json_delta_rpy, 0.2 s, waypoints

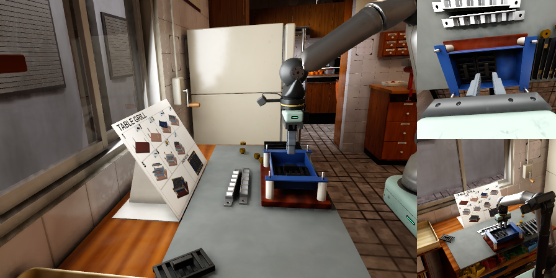R 467 60 137, 0 0 -100, 0 -100 0, 26. Base. Camera 568 865 410, 17 -94 -29, -98 -17 -5

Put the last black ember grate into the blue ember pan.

{"arm": {"position": {"x": 10.3, "y": 16.2, "z": 34.0}, "rotation": {"roll": 0.1, "pitch": -1.6, "yaw": 2.0}}, "base": {"forward": -0.2, "left": 0.0, "turn_left": 0.0}}
